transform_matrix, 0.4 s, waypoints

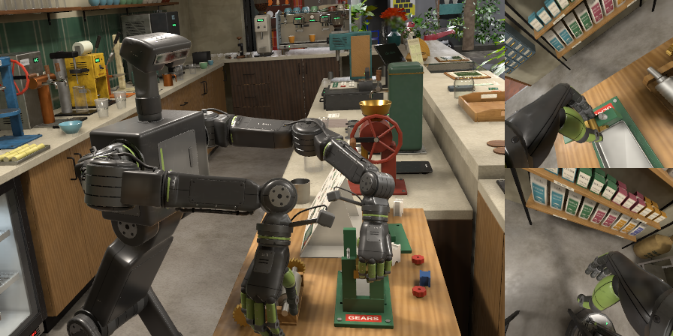R 562 -350 218, 12 24 -96, -8 -97 -25, 44, tips 15 17 124, 21 76 126, 4 76 125, -12 77 122, -27 78 109. L 582 35 117, -16 17 -97, -31 93 21, 23, tips 14 -5 126, 20 -43 119, 4 -45 117, -11 -44 113, -23 -47 103. Base. Camera 964 -1132 767, -47 83 -28, 88 48 -7
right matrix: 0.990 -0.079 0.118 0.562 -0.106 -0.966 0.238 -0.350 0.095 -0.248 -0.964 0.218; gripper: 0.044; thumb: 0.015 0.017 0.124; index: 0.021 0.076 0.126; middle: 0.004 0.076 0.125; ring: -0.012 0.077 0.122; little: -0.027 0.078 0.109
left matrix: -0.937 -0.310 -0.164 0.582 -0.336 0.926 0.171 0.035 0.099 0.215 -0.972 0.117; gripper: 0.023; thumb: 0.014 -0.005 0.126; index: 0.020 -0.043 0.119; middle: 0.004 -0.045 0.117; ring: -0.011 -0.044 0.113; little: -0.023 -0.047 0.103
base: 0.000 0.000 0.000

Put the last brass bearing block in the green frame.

right matrix: 0.990 -0.079 0.118 0.562 -0.105 -0.966 0.237 -0.349 0.095 -0.247 -0.964 0.218; index: 0.021 0.077 0.126; middle: 0.004 0.077 0.125; little: -0.027 0.079 0.109
left matrix: -0.937 -0.310 -0.162 0.582 -0.336 0.926 0.171 0.035 0.097 0.215 -0.972 0.062; gripper: 0.009; thumb: 0.012 -0.025 0.126; index: 0.020 -0.035 0.114; middle: 0.006 -0.037 0.111
